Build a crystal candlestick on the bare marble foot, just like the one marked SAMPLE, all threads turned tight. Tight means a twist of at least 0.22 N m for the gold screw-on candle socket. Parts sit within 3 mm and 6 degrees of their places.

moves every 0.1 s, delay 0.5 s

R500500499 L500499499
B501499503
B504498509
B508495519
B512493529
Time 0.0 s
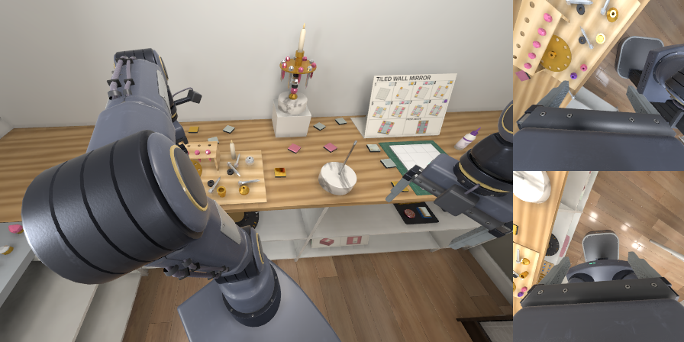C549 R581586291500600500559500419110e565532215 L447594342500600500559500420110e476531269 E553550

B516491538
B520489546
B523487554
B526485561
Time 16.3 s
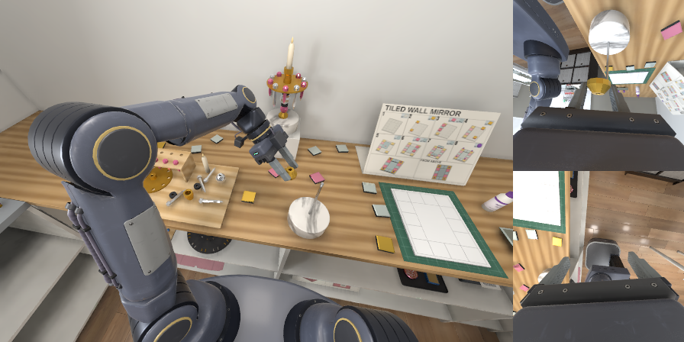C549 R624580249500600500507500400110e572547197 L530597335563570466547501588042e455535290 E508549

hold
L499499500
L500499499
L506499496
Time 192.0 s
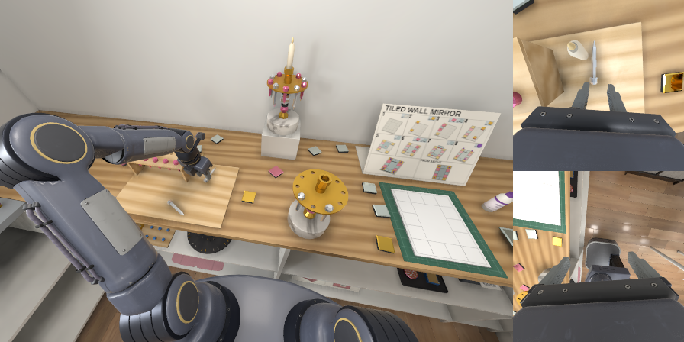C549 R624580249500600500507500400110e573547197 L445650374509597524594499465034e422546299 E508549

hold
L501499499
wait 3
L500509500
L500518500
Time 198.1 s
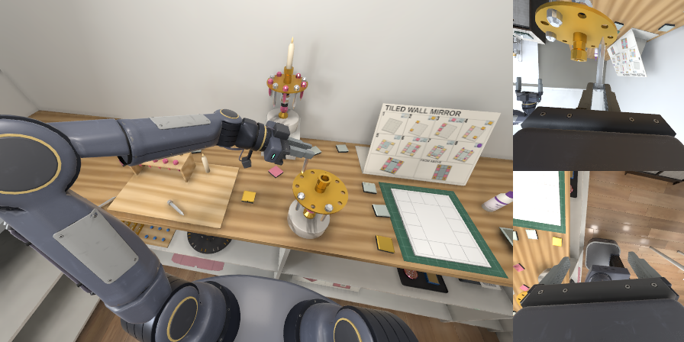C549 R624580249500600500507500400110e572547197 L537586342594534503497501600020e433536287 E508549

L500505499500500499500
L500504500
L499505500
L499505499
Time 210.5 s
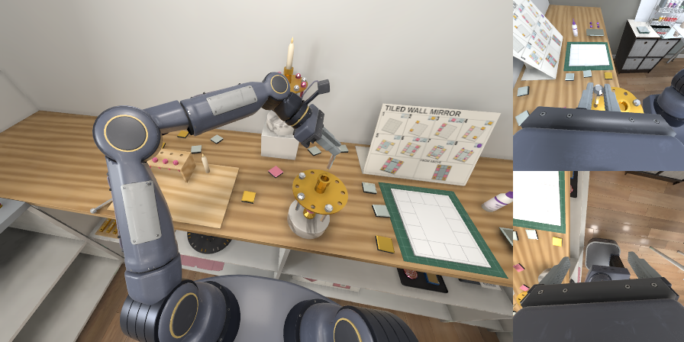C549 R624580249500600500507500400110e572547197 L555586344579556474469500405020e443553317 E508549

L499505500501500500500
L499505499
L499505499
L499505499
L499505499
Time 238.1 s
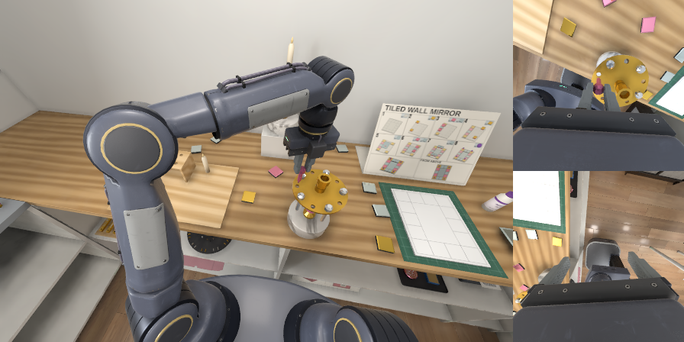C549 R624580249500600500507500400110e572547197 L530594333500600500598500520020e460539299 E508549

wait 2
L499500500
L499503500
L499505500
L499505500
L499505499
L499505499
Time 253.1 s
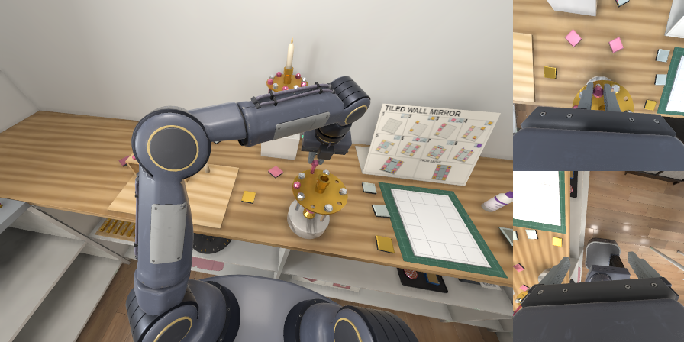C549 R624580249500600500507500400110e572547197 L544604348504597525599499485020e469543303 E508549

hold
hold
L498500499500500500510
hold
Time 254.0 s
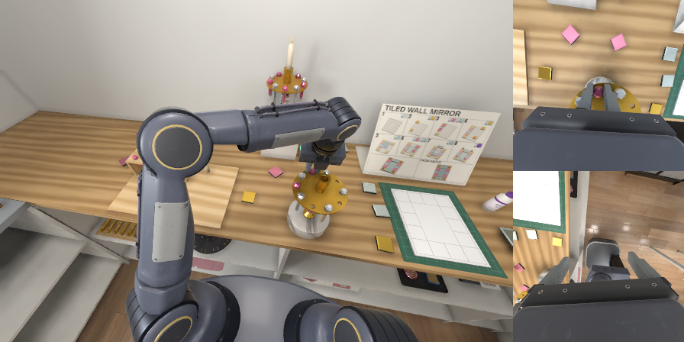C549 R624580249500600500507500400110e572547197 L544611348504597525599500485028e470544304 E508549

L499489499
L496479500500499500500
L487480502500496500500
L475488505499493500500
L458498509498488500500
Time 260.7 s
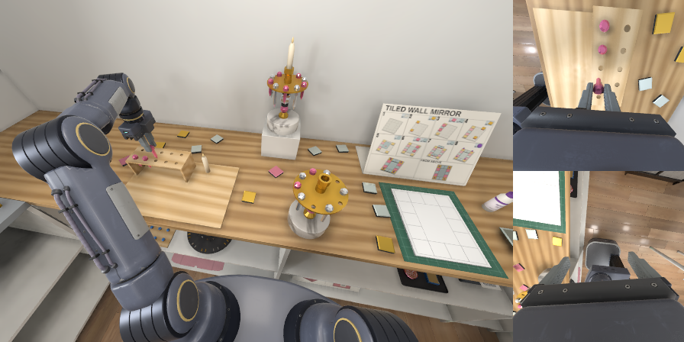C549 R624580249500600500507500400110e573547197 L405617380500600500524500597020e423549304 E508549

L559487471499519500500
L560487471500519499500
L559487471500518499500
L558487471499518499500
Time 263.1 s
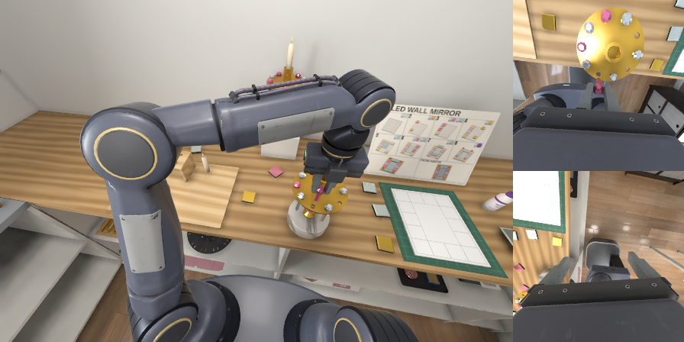C549 R624580249500600500507500400110e572547197 L539594316500600500599500486020e463538296 E508549

hold
hold
L497500500
hold
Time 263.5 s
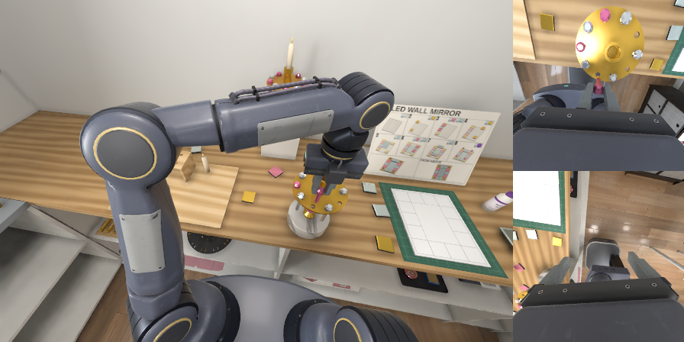C549 R624580249500600500507500400110e572547197 L539594316501600500599499485020e462538296 E508549

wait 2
L498501499
L498503500
L498505500
L498505500
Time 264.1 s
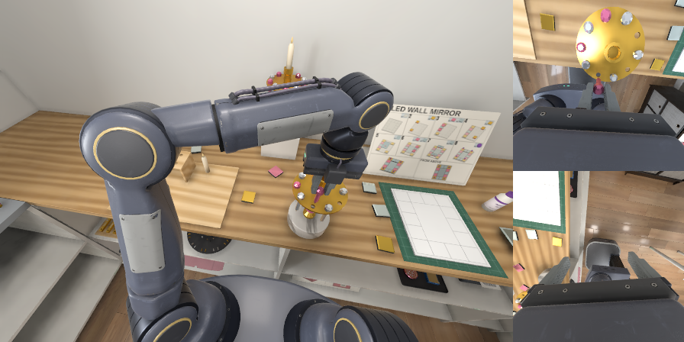C549 R624580249500600500507500400110e572547197 L538594316501600500599499485020e462538296 E508549

L499505500
L499505500
L498505500
L498505500
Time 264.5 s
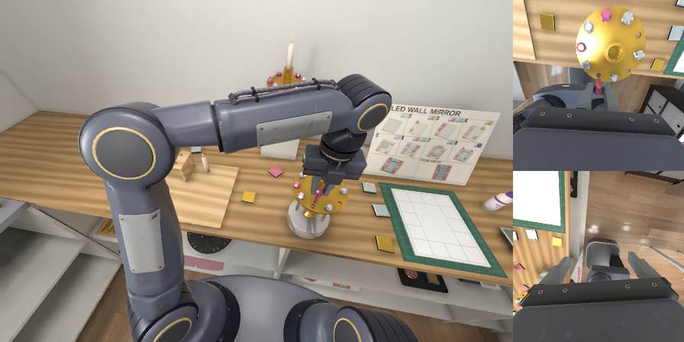C549 R624580249500600500507500400110e572547197 L538596316501600500599499485020e462538296 E508549

L499505500
L499505499
L499504499
hold
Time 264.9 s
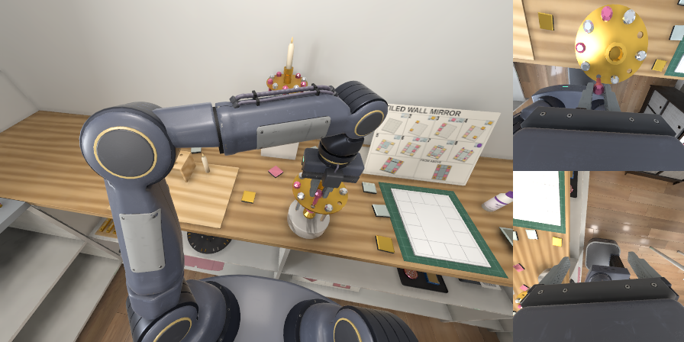C549 R624580249500600500507500400110e572547197 L538598316501600500599499485020e462538297 E508549

hold
hold
L498508500
L498517500
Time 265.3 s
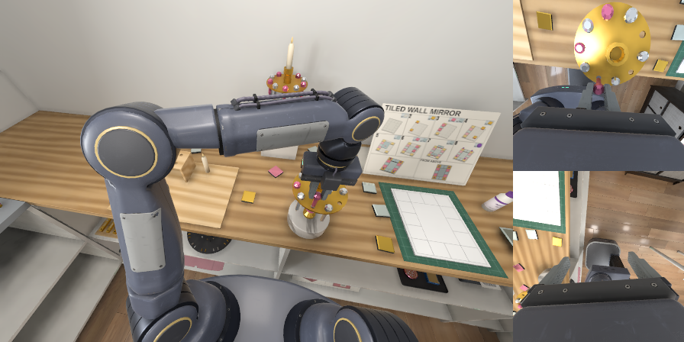C549 R624580249500600500507500400110e572547197 L538600316501600500599499485020e462538297 E508549

L499521500
L499522499
L499517499
L499510499500500500500
hold
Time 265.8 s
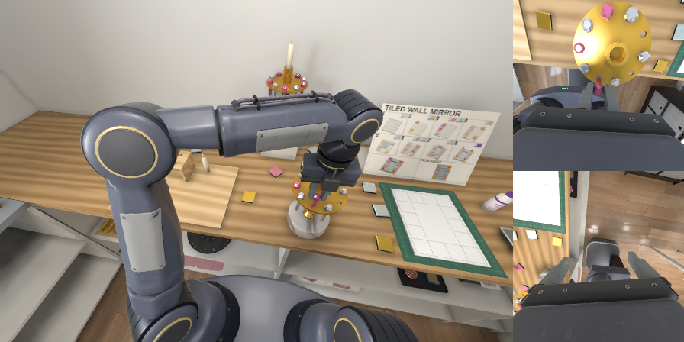C549 R624580249500600500507500400110e572547197 L538603316501600500599499485020e462539297 E508549

hold
L498500500
hold
L498500500500500500510
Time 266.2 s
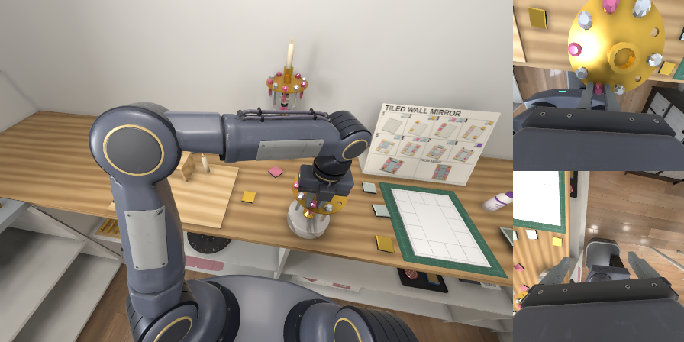C549 R624580249500600500507500400110e572547197 L538611316501600500599499485020e463539298 E508549

L499500500500500500509
hold
hold
L499499499
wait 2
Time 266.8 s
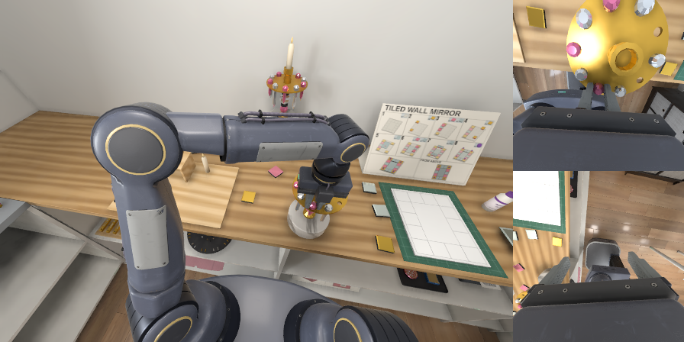C549 R624580249500600500507500400110e572547197 L538612316501600500599499485020e463539299 E508549

hold
L498489500
L496479501500499500500
L487480505501497500500e489497497
L476487510501495500500
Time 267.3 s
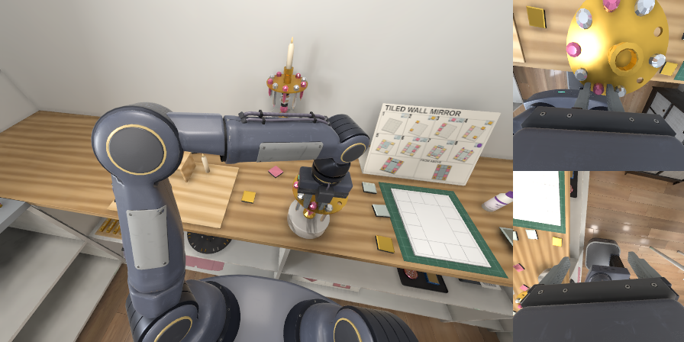C549 R624580249500600500507500400110e572547197 L538612316500600500599500485029e463539299 E508549

L460496518502491500500
L447503524503487500500
L441506527503486500500
L439507528503485500500
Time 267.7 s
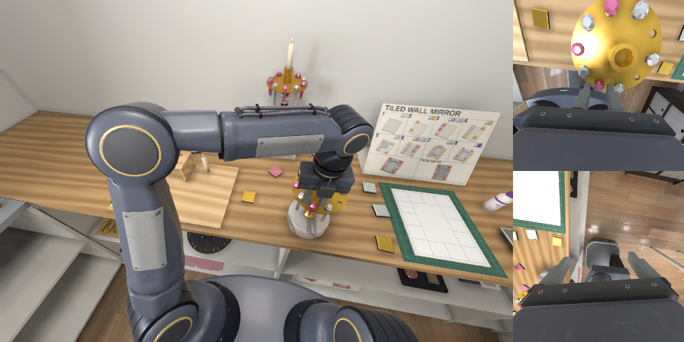C549 R624580249500600500507500400110e572547197 L536605317500600501599500487029e460539297 E508549

L438508528503485501500
L437507528503485501500
L437507528503485501500
L438507528503485501500
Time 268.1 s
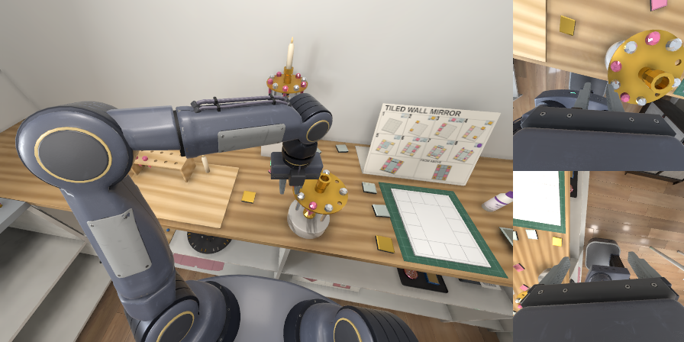C549 R624580249500600500507500400110e572547197 L516606327500600504600499504029e445536291 E508549

L438507528503485501500
L438507528503486502500
L438508527502486502500
L438507528503485502500
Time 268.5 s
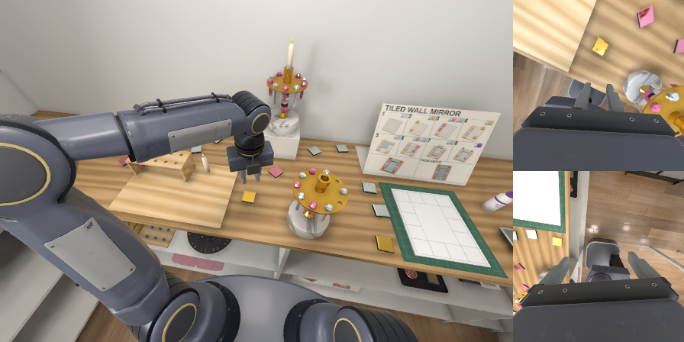C549 R624580249500600500507500400110e572547197 L489609339498600508596499527029e433535283 E508549

L437507528503484502500
L438507528503485502500
L438507528502485502500
L437507528502485503500
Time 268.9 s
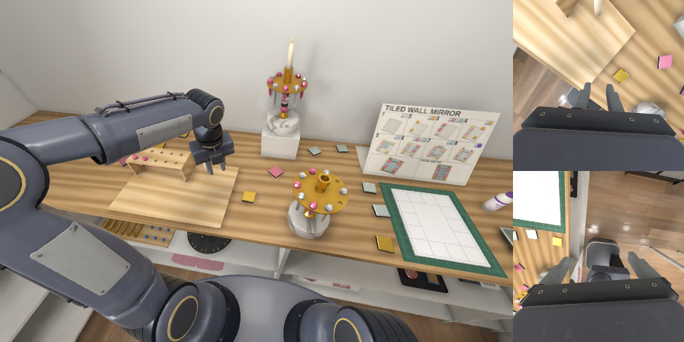C549 R624580249500600500507500400110e572547197 L458613353494599511587500550029e428535279 E508549

L436508528503485503500
L438508528503485503500
L438507528502485503500e491516529
L439508528502486503500
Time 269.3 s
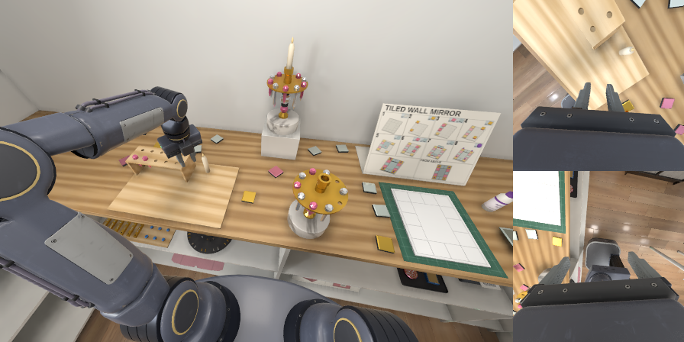C549 R624580249500600500507500400110e572547197 L435616364489599513575500566029e427537283 E508549

L440513527502486503500
L447517524502487502500
L462516517502491502500
L477513510501494502500
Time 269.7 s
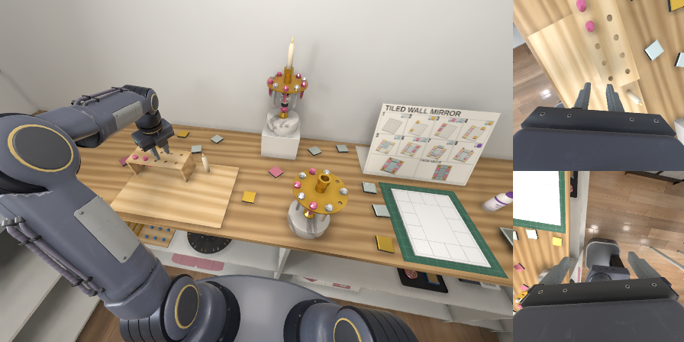C549 R624580249500600500507500400110e572547197 L408619376482598512558500582029e424542294 E508549

L490506505
hold
L501500499501500500500
L501500499
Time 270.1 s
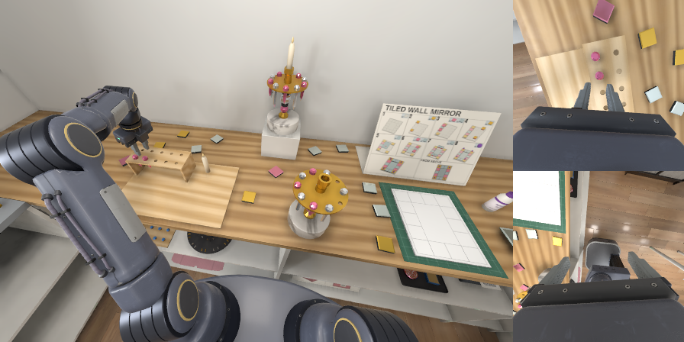C549 R624580249500600500507500400110e573547197 L385626386477597510542500591029e420552307 E508549

hold
hold
hold
L502499499
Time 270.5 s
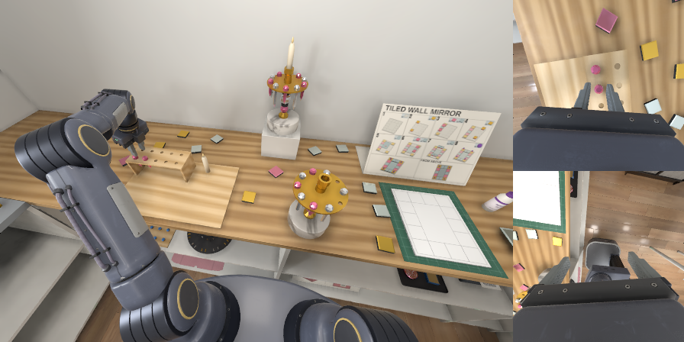C549 R624580249500600500507500400110e573547197 L382628387476597510539500592029e420554309 E508549

hold
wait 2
L501508500500502500500
L501517499500503500500
L501520499
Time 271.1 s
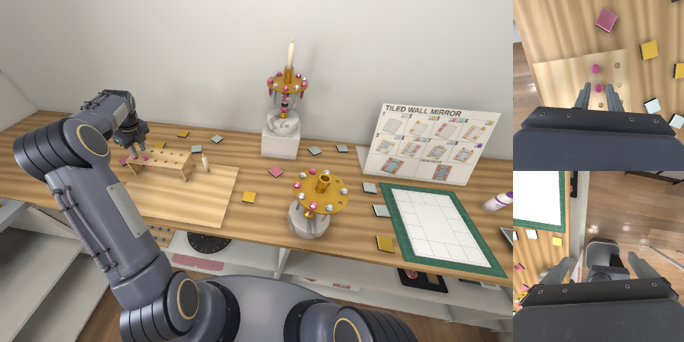C549 R624580249500600500507500400110e573547197 L383628387476597510540500592029e420553309 E508549

L500518499
L500510499
hold
hold
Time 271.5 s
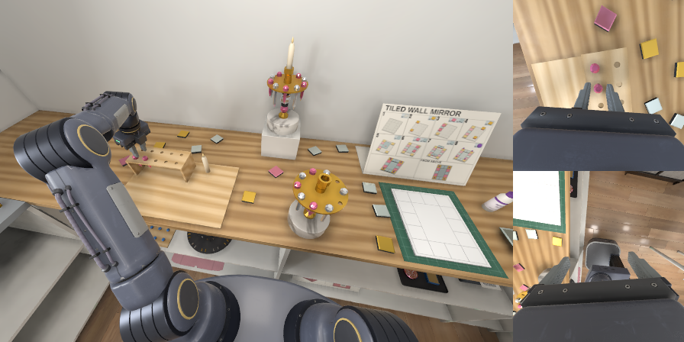C549 R624580249500600500507500400110e573547197 L383631388477597511542500591029e419554309 E508549

hold
hold
L500499500500500500487
hold
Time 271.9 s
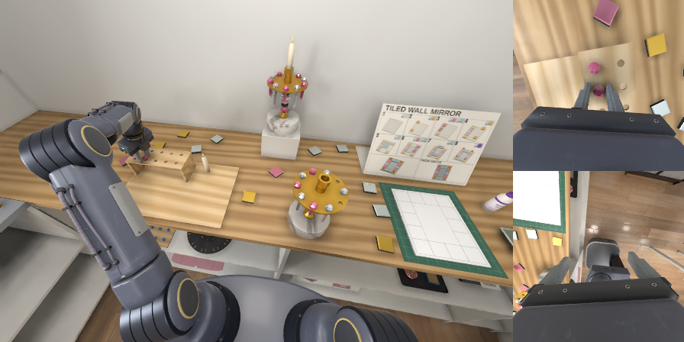C549 R624580249500600500507500400110e573547197 L383636387477597511542500591029e419555310 E508549

L500500499
hold
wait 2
L500500499500500500495
hold
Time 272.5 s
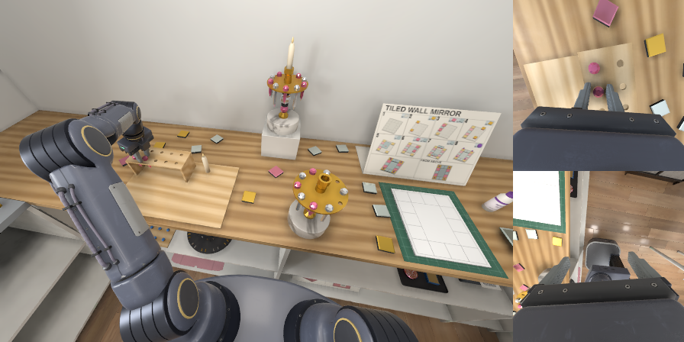C549 R624580249500600500507500400110e573547197 L383636388477597511542500591020e419555310 E508549

hold
L500488499
L500476499
L501464499
L502461498500501500500
L511466495500504500500
L523475491500508500500
L540481485500513500500
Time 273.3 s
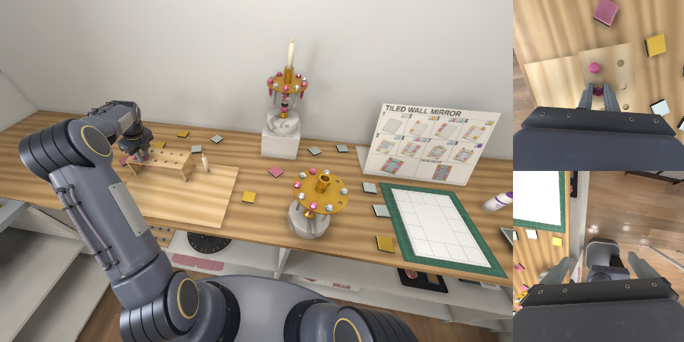C549 R624580249500600500507500400110e573547197 L383633387477597511542500591020e420554309 E508549

L553483480500517500500
L560482477500519500500
L562482476500520500500
L562483476499520499500
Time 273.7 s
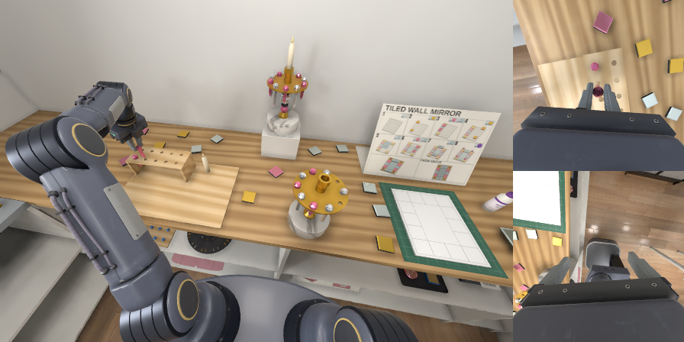C549 R624580249500600500507500400110e573547197 L387619386477597512546500589020e422549304 E508549

L561484476499519499500
L561484477499519500500
L561483477499520500500
L562483476499520499500
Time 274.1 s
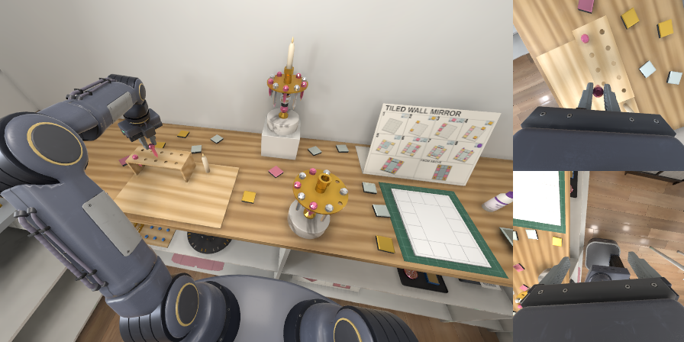C549 R624580249500600500507500400110e572547197 L413610377481596519570500571020e426539289 E508549

L562483476500520499500
L562483476500520499500
L562483477500520500500
L562483477500520500500
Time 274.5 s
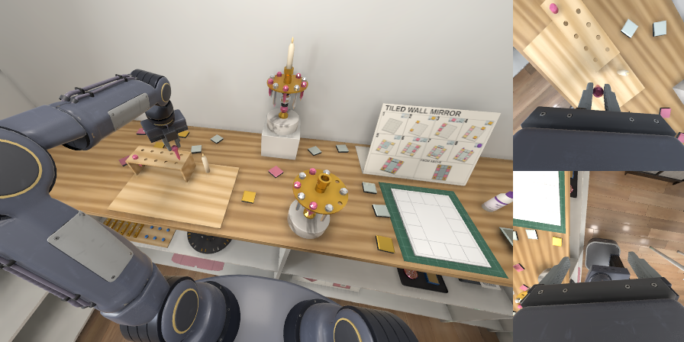C549 R624580249500600500507500400110e572547197 L436604368486596523586500551020e427536278 E508549

L562484476499520500500
L562483476499520499500
L562483476500520499500
L562483476500520499500e516501519
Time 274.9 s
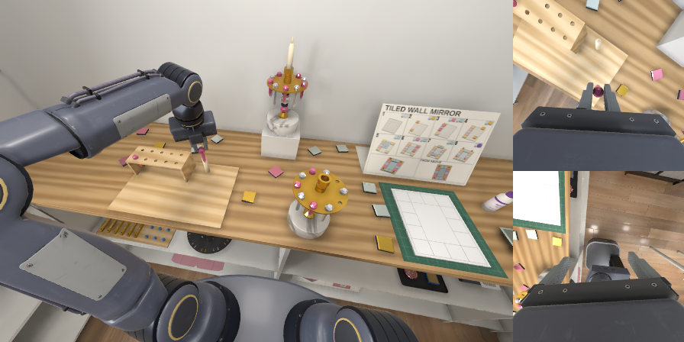C549 R624580249500600500507500400110e572547197 L463597357494596526597500523020e428535275 E508549

L560484476500520500500
L561484476500520500500
L561484476500520499500
L561485476500520499500
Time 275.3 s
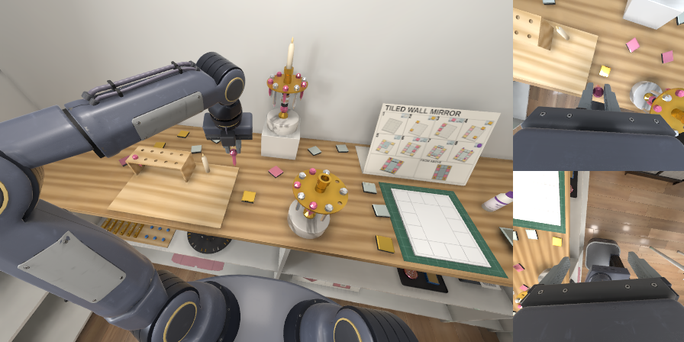C549 R624580249500600500507500400110e572547197 L490589347502597526600500493020e433534279 E508549

L562488475500520499500
L561499475500520500500
L557513476500519500500
L551523479500517499500
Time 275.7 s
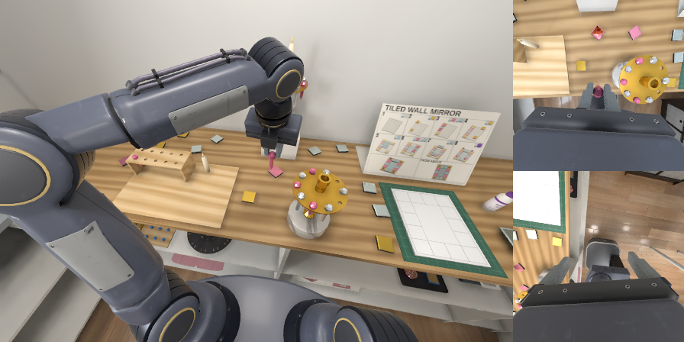C549 R624580249500600500507500400110e572547197 L517582337509597524593501464020e444535289 E508549

L540528483500513499500
L523527490500508499500
L509521496500504499500
L501511499
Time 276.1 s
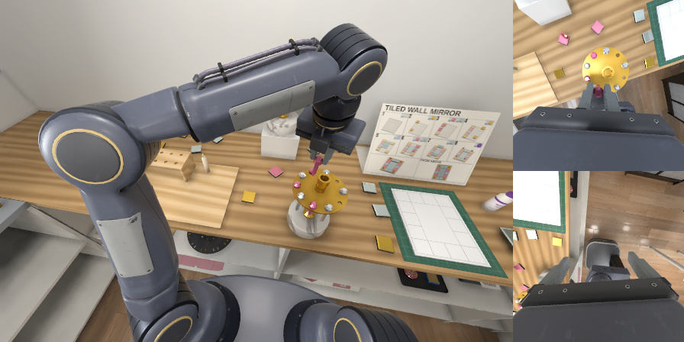C549 R624580249500600500507500400110e572547197 L544580326515597520578500438020e463538296 E508549

hold
L498500500
hold
hold
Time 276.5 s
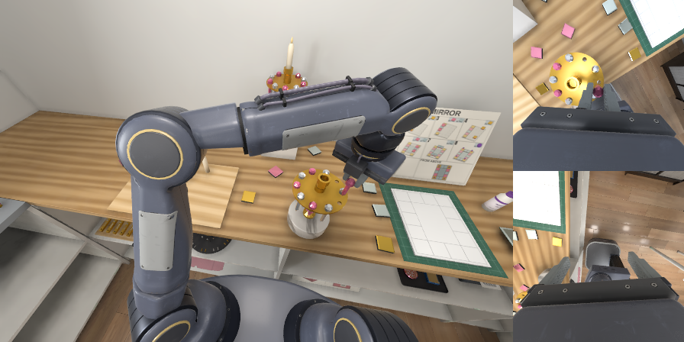C549 R624580249500600500507500400110e572547197 L559591320519597517567500425020e470541298 E508549

hold
hold
L497499500
hold
hold
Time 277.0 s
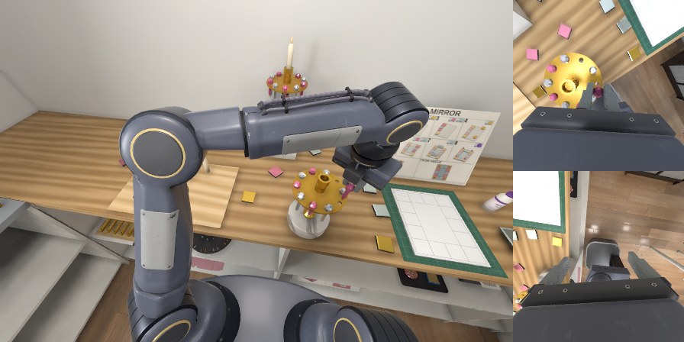C549 R624580249500600500507500400110e572547197 L559593320520597517566500425020e470541298 E508549

hold
L499500499
L499502499
L499504499e500502504
L499505500
L499505500
L499505499
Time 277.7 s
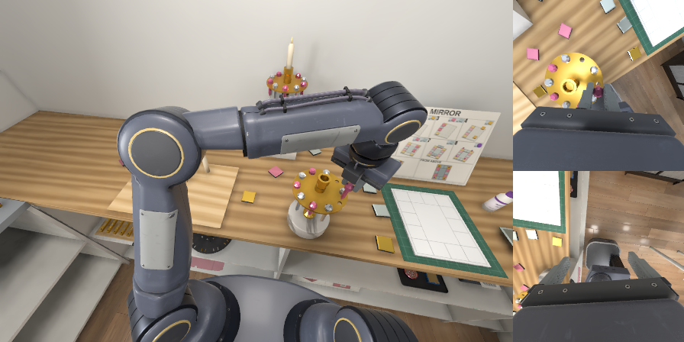C549 R624580249500600500507500400110e572547197 L559593320520597517566500425020e470541298 E508549

L499505499
L499506499
L499506499
L499505500
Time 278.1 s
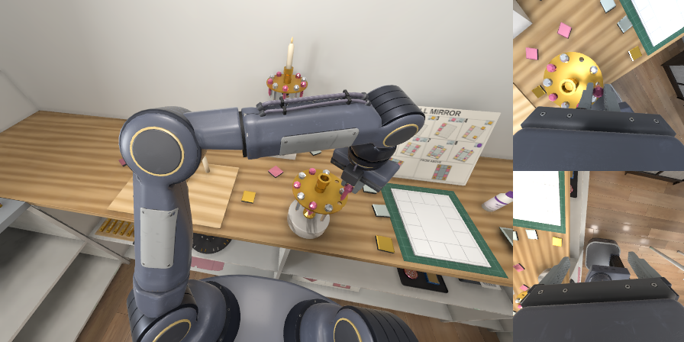C549 R624580249500600500507500400110e572547197 L559595320520597517566500425020e470541300 E508549

L499504500
hold
hold
hold
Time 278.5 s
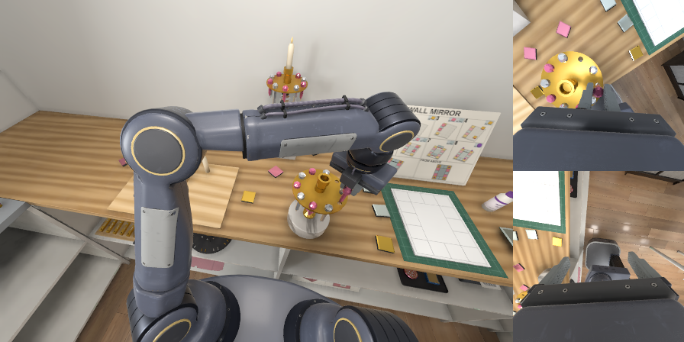C549 R624580249500600500507500400110e572547197 L559598320520597517566500425020e470541300 E508549

L498508499
L498517499
L499521500
L499521500
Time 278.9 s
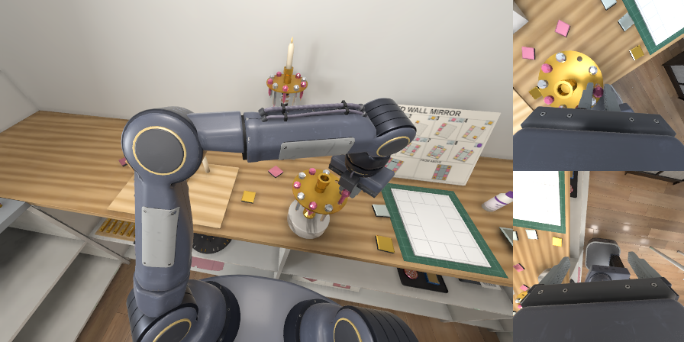C549 R624580249500600500507500400110e572547197 L559599320520597517566500425020e470542300 E508549

L499516500
L499510499
L499504499
hold
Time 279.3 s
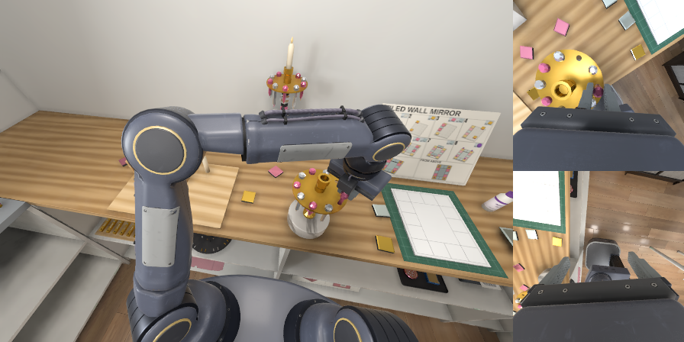C549 R624580249500600500507500400110e572547197 L559604320520597517566500425020e470542301 E508549

hold
L499499500499500500510
hold
hold
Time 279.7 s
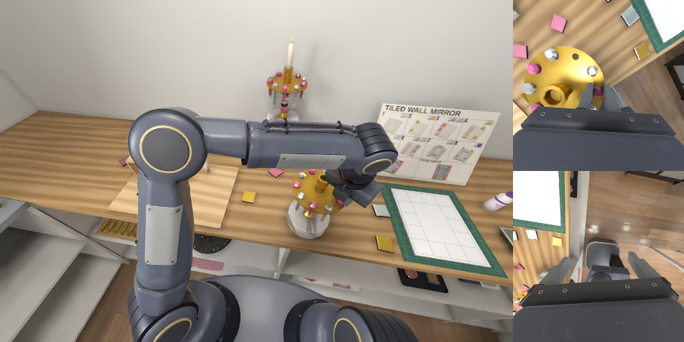C549 R624580249500600500507500400110e572547197 L559611320519597517566500425020e470543302 E508549

hold
hold
hold
L498488499
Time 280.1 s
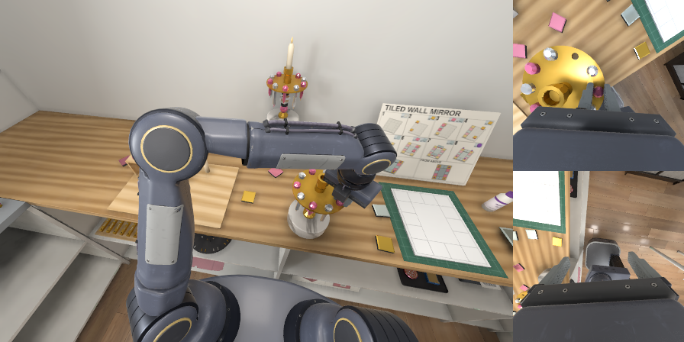C549 R624580249500600500507500400110e572547197 L559611320519597516566499425022e470543302 E508549

L498475499
L499462499
L498458500
L489466503500497500500
L478479508501494500500
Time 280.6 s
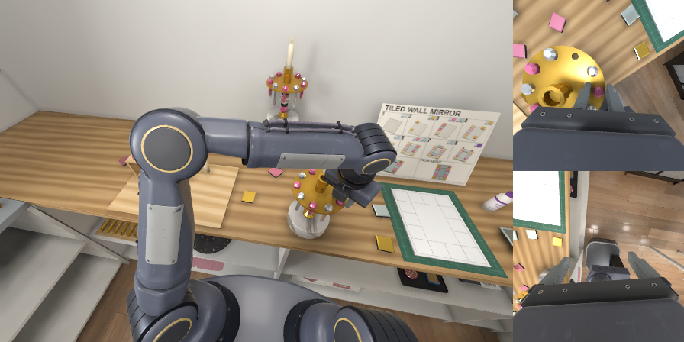C549 R624580249500600500507500400110e572547197 L559609320519597516566499425030e470543302 E508549

L461494515501490500500
L447506520500486500500e458492493
L438511523500484500500e453492490
L435512524500483500500
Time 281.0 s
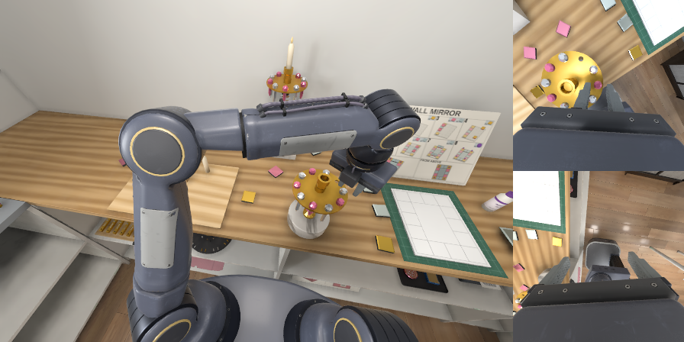C549 R624580249500600500507500400110e572547197 L557593320519597516567499426030e468541299 E508549

L436512523500483500500
L437512523500483500500
L436512524500483500500
L435513524500483500500
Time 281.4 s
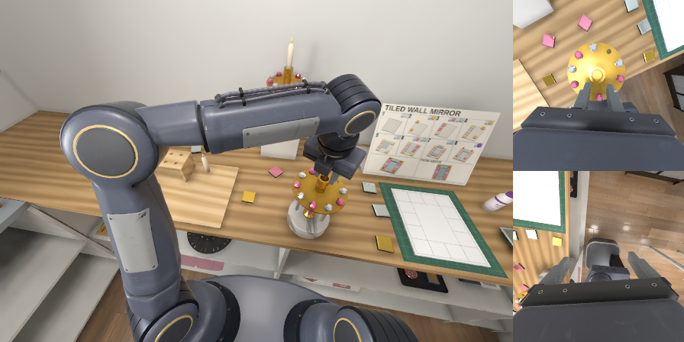C549 R624580249500600500507500400110e572547197 L537594328516597520580499440030e452537295 E508549

L435513523500483501500
L436512523500483501500
L436512524500483501500
L434512524500483500500
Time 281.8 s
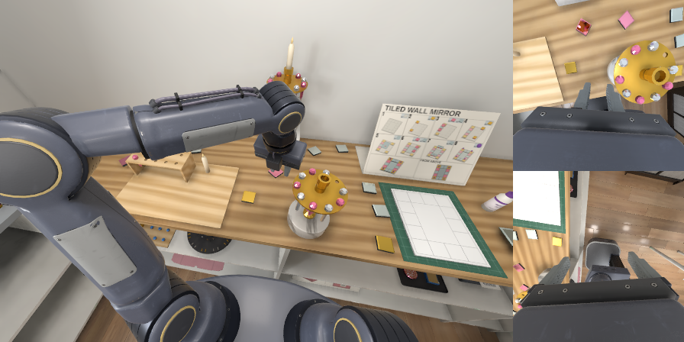C549 R624580249500600500507500400110e572547197 L510600339511596524593499462030e436535285 E508549

L435512524500483500500
L436512523500483501500
L437512523500483501500
L436512523500483500500
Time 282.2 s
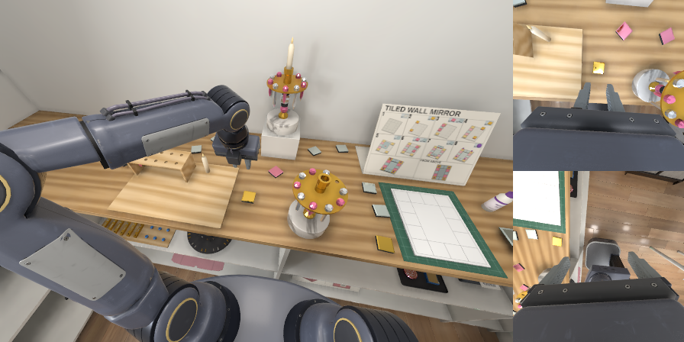C549 R624580249500600500507500400110e572547197 L482605349504597526599499487030e428535277 E508549

L436513523500483500500
L435513523501482501500
L437512523501483501500
L436512523500483501500
